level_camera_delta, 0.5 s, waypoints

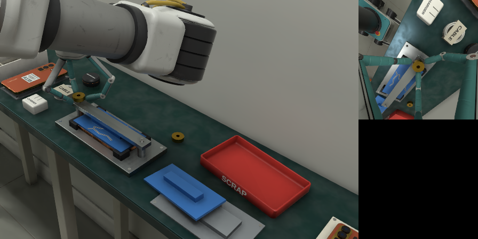R -210 583 846, 0 100 0, 59 0 81, 36, tips 0 -24 168, 21 12 167, -21 12 167. Base. Camera 623, 3 58 81, 100 -6 0

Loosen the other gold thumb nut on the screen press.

R500500501500622501492t500505500i496498500m504497500 B500500500
